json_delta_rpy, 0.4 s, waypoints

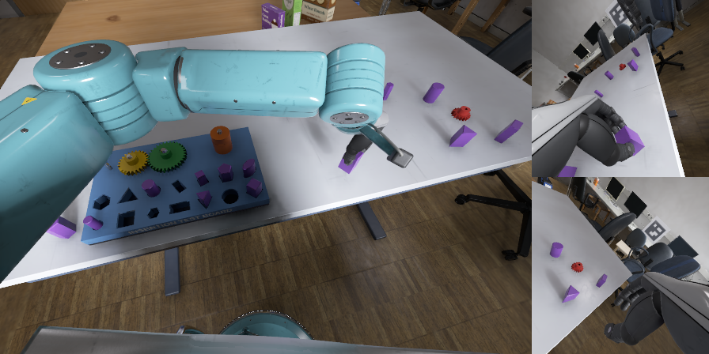R 487 -464 163, 0 0 -100, 50 -87 0, 35, tips 15 22 124, 21 72 126, 4 72 125. L 477 -160 79, 0 0 -100, -76 64 0, 23, tips 15 -28 124, 21 -65 125, 4 -66 124. Camera 182 3 427, 55 3 -83, 5 -100 0

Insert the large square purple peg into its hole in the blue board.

{"right": {"position": {"x": 0.1, "y": 0.7, "z": -0.1}, "grip": 0.35, "thumb": {"thumb_x": 0.1, "thumb_y": 0.1, "thumb_z": 0.0}, "index": {"index_x": 0.2, "index_y": -0.5, "index_z": -0.5}, "middle": {"middle_x": -1.0, "middle_y": -0.3, "middle_z": -0.1}}, "left": {"position": {"x": -12.1, "y": 95.9, "z": 37.2}, "rotation": {"roll": 0.3, "pitch": 0.1, "yaw": -8.1}, "grip": 0.09, "thumb": {"thumb_x": 2.0, "thumb_y": -16.9, "thumb_z": -5.5}, "index": {"index_x": -0.4, "index_y": 13.1, "index_z": -4.0}, "middle": {"middle_x": 0.2, "middle_y": 4.6, "middle_z": -1.6}}}
